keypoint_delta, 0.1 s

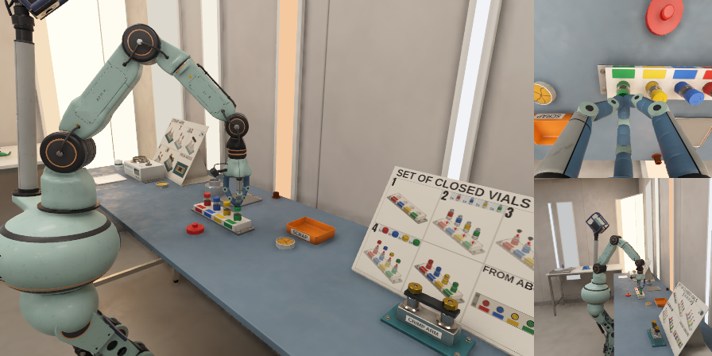R -91 397 1089, 0 100 0, -23 0 97, 0, tips 0 -6 147, 7 4 147, -5 4 147. Base. Camera 491, 0 28 96, 100 -2 0

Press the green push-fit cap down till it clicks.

R500511500500500500500500500t500504498i496498498m505496497 B500500500
